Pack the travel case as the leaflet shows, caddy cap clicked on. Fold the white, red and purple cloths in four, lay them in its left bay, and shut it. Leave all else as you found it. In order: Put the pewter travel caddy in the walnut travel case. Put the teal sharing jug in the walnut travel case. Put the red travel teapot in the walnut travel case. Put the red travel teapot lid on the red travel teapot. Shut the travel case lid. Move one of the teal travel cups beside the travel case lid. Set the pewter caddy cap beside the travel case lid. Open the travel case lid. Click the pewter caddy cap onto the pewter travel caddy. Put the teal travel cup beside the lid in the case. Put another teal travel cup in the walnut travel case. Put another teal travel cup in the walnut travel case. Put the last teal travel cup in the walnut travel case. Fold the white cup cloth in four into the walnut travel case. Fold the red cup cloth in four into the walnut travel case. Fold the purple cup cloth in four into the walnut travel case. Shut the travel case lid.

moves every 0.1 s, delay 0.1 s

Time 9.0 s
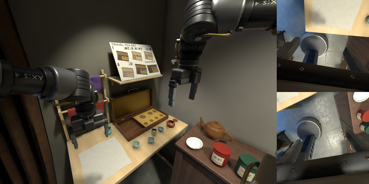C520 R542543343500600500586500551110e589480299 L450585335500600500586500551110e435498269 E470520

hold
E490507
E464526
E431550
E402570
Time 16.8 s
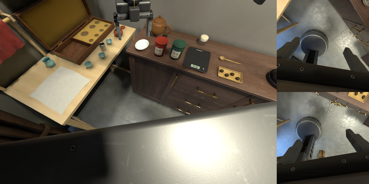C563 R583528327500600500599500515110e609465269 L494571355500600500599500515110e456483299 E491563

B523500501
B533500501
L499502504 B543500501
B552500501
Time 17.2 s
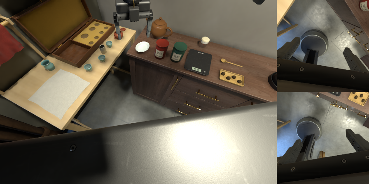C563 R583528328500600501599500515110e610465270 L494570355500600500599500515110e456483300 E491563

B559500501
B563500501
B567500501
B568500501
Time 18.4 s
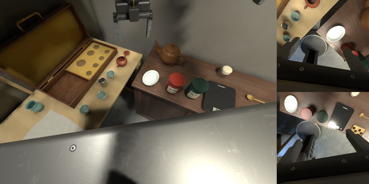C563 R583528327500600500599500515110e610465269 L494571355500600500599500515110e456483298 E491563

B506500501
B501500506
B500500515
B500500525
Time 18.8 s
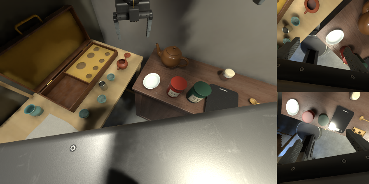C563 R583528327500600500599500515110e609465269 L494571355500600500599500515110e456483299 E491563

B499500535
R497500503 L497501502 B500500544
B500500552
B500500559
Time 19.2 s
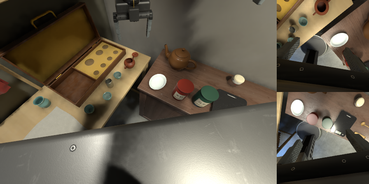C563 R583528327500600500599500515110e609465269 L494571355500600500599500515110e456483298 E491563

B500500564
R499500500 L499500500 B500500570
B500500575
B500500579
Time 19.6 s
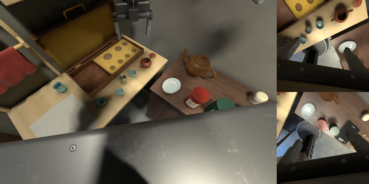C563 R582528328500600500599500515110e609465270 L494571355500600500599500515110e455483299 E491563

B500500580
B500500582
B500500582
B500500580
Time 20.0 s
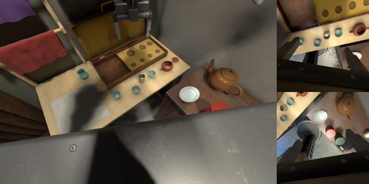C563 R582528328500600500599500515110e609465269 L494571355500600500599500515110e455483299 E491563

B500500577
B500500576
B500500571
B500500564
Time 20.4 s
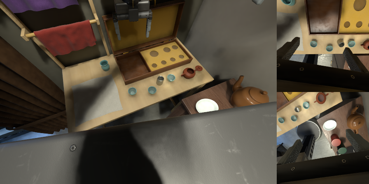C563 R582528328500600500599500515110e609465269 L494571355500600500599500515110e455483299 E491563

B500500558
B500500550
B500500542
R501500499 B500500533
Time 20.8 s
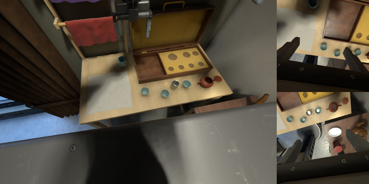C563 R582528328500600500599500515110e609465269 L494571355500600500599500515110e456483299 E491563

L501500500 B500500524
B500500514
R502500499 L502500499
hold
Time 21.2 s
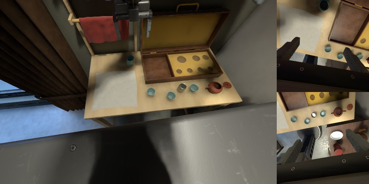C563 R583528327500600500599500515110e610465269 L494571355500600500599500515110e456483299 E491563

hold
hold
hold
E499499
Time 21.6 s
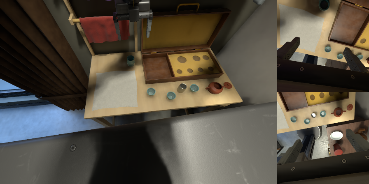C563 R583528327500600500599500515110e609465269 L494571355500600500599500515110e456483299 E491563

E497487
E492461
E486429
E482407
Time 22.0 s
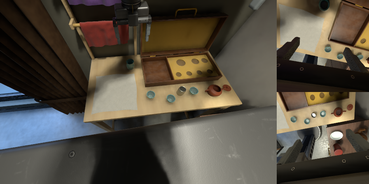C560 R582529327500600500599500516110e609466270 L493572354500600500599500516110e455484297 E491560

E481404
E485424
hold
hold
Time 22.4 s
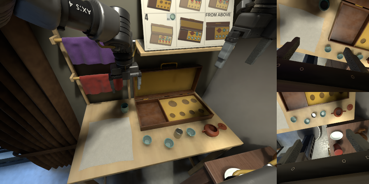C538 R575536328500600500597500524110e606473272 L484579347500600500597500524110e450491288 E487538

hold
hold
hold
hold
hold
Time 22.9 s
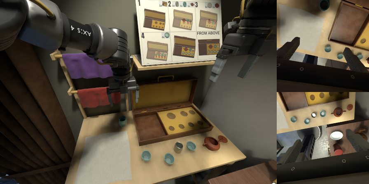C534 R573537328500600500597500525110e606474273 L482580346500600500597500525110e450492287 E486534

E494500
E475499
E446498
E413497
E383496
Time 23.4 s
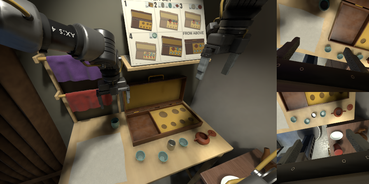C534 R560537337500600500593500537110e599474286 L467580343500600500593500537110e442492280 E478534

E360494
E349494
E350494
E362494
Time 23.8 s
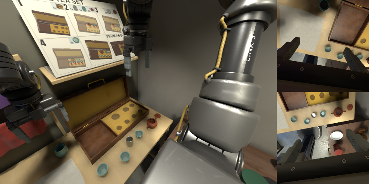C532 R489538351500600500556500583110e550475331 L409581305500600500556500583110e424493239 E444533

E385495
E415496
hold
hold
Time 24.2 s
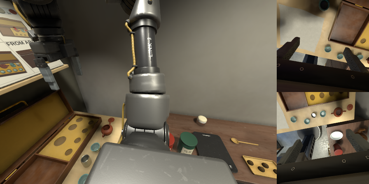C531 R433538332500600500512500599110e497475343 L384581254500600500512500599110e427493202 E417532

hold
hold
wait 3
E501500
E510500
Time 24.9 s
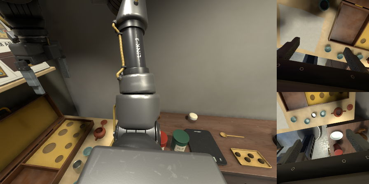C531 R429538329500600500507500600110e491475342 L382581249500600500507500600110e428493199 E414531

E526498
E548496
E571494
E594492
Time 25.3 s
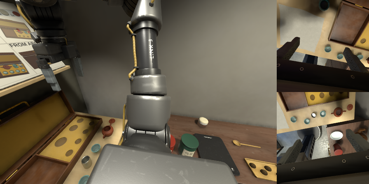C531 R442538337500600500519500598110e505476343 L386581263500600500519500598110e425494208 E421531

E614491
E633489
E650488
E664486
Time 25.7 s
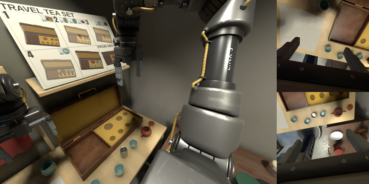C528 R501539351500600500564500577110e559477326 L416582312500600500564500577110e425495245 E450529

E674485
E682485
E686485
E687485
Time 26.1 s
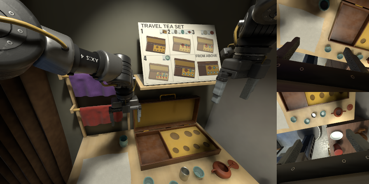C525 R585541317500600500599500513110e610478258 L497584346500600500599500513110e457496291 E493525

E684485
E678485
E667486
E654487
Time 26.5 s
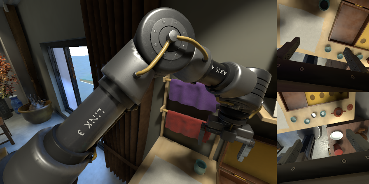C521 R623542230500600500579500439110e600480170 L582585313500600500579500439110e515498302 E538521

E639488
E621490
E601491
E578493
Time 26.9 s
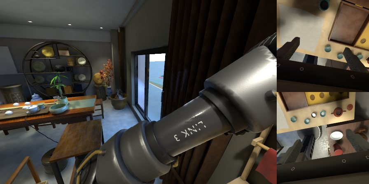C518 R604543160500600500531500405110e551481123 L616586251500600500531500405110e555499280 E572518

E554495
hold
hold
hold
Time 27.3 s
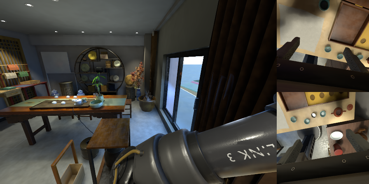C517 R586544137500600500509500400110e526481114 L619587224500600500509500400110e566499266 E585517

hold
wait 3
B500500502
B500500513
B500500530
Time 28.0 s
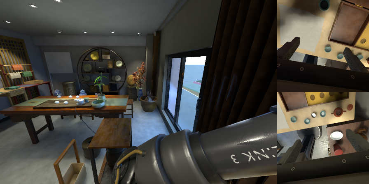C517 R585544137500600500508500400110e525481114 L619587223500600500508500400110e566499265 E586517

R501500502 L500500502 B500500547
L501500504 B500500556
B500500557
R500499502 B500500549
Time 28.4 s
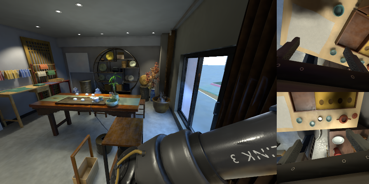C517 R585544137500600500508500400110e523481113 L619587223500600500508500400110e566499264 E586517

B500500534
R498500498 B500500515
R498500496 L499500496 B500500503
L499500497 B500500501
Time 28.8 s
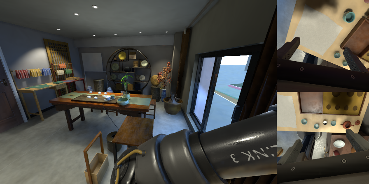C517 R585544137500600500508500400110e525481114 L619587223500600500508500400110e566499265 E586517

B500500503
B500500506
B500500508
B500500510
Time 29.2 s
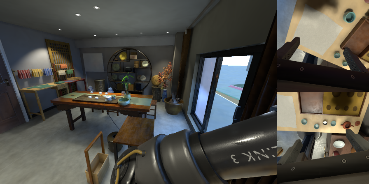C517 R585544136500600500508500400110e525481114 L619587223500600500508500400110e566499265 E586517

B500500510
B500500512
B500500513
R500500501 B500500515
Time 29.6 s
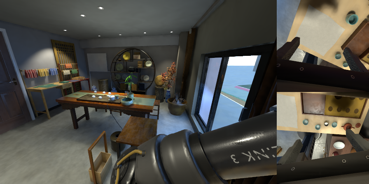C517 R585544137500600500508500400110e525481114 L619587223500600500508500400110e566499265 E586517

B500500515
B500500516
B500500517
B500500518
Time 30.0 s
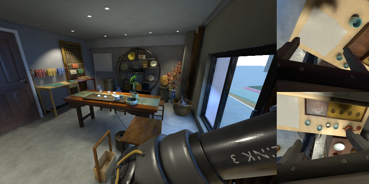C517 R585544137500600500508500400110e524481114 L619587223500600500508500400110e566499265 E586517

B500500518
B500500518
B500500518
B500500517
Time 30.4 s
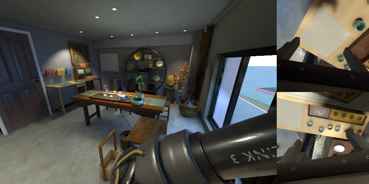C517 R585544137500600500508500400110e524481114 L619587223500600500508500400110e566499265 E586517

B500500517
B500500517
B500500516
B500500515
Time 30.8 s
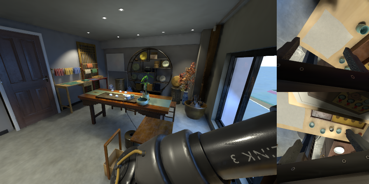C517 R585544137500600500508500400110e524481114 L619587223500600500508500400110e566499265 E586517

B500500514
B500500513
B500500512
B500500511
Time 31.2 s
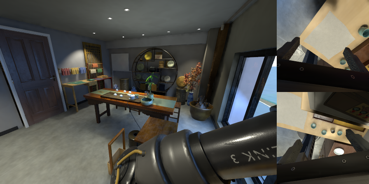C517 R585544137500600500508500400110e525481114 L619587223500600500508500400110e566499265 E586517

B500500510
B500500508
B500500506
B500500504
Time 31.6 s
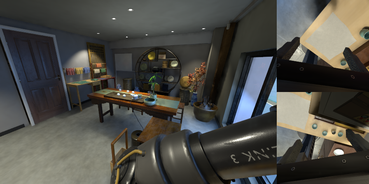C517 R585544137500600500508500400110e525481114 L619587223500600500508500400110e566499265 E586517

hold
hold
B500500501
hold
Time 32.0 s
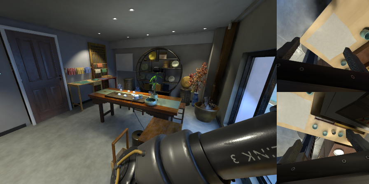C517 R585544137500600500508500400110e525481114 L619587223500600500508500400110e566499266 E586517

B500500501
B500500502
B500500503
B500500504
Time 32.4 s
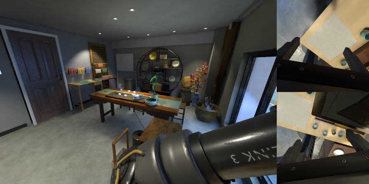C517 R585544137500600500508500400110e525481114 L619587223500600500508500400110e566499265 E586517

B500500504
B500500505
B500500505
B500500506
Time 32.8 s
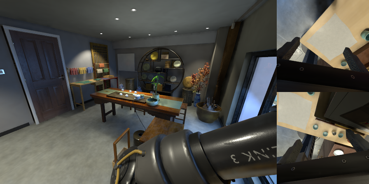C517 R585544137500600500508500400110e525481114 L619587223500600500508500400110e566499265 E586517

B500500506
B500500506
B500500507
B500500507
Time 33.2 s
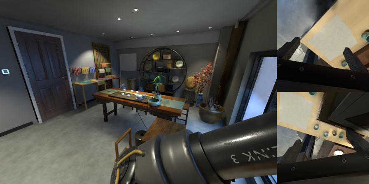C517 R585544137500600500508500400110e525481114 L619587223500600500508500400110e566499265 E586517

B500500508
B500500508
B500500508
B500500508
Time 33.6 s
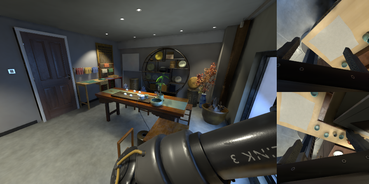C517 R585544137500600500508500400110e525481114 L619587223500600500508500400110e566499265 E586517

B500500509
B500500509
B500500509
B500500509
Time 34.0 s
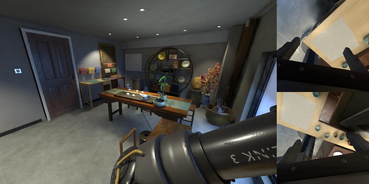C517 R585544137500600500508500400110e525481114 L619587223500600500508500400110e566499265 E586517

B500500509
B500500509
B500500509
B500500509
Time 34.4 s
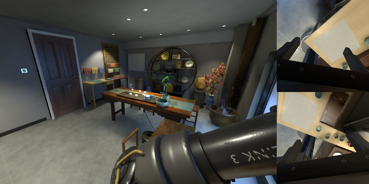C517 R585544137500600500508500400110e525481114 L619587223500600500508500400110e566499265 E586517

B500500509
B500500509
B500500509
B500500508
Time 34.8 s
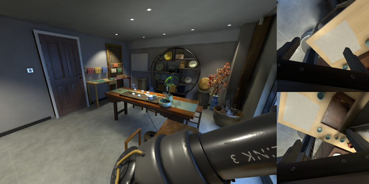C517 R585544137500600500507500400110e525481114 L619587223500600500508500400110e566499265 E586517

B500500508
B500500508
B500500507
B500500507
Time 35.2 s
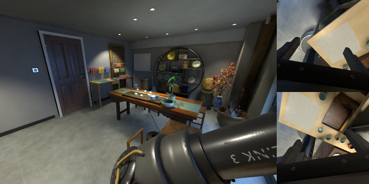C517 R585544137500600500507500400110e525481114 L619587223500600500508500400110e566499265 E586517

B500500506
B500500506
B500500505
B500500505
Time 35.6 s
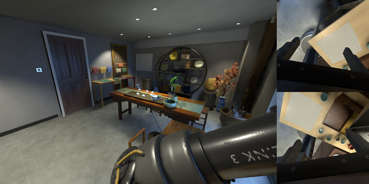C517 R585544137500600500507500400110e525481114 L619587223500600500508500400110e566499265 E586517

B500500505
B500500504
B500500503
B500500503
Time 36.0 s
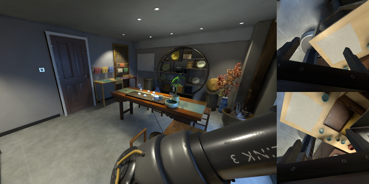C517 R585544137500600500507500400110e525481114 L619587223500600500508500400110e566499265 E586517

hold
B500500502
hold
B500500502
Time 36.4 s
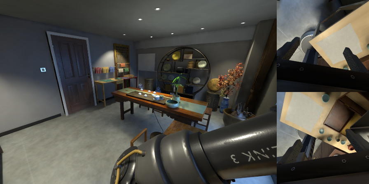C517 R585544137500600500507500400110e525481114 L619587223500600500508500400110e566499265 E586517

B500500507
B500500518
B500500531
R503500502 B500500543
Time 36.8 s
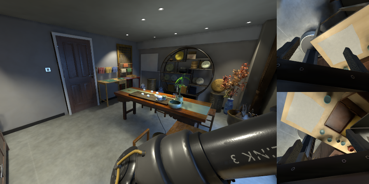C517 R585544137500600500507500400110e524481114 L619587223500600500508500400110e567499265 E586517

R502500503 L501500503 B500500553
B500500561
B500500569
L499500501 B500500574
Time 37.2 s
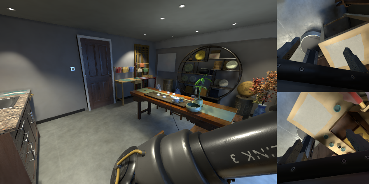C517 R585544137500600500508500400110e522481113 L619587223500600500508500400110e567499264 E586517

R500500501 L500500501 B500500578
B500500579
B500500578
B500500576
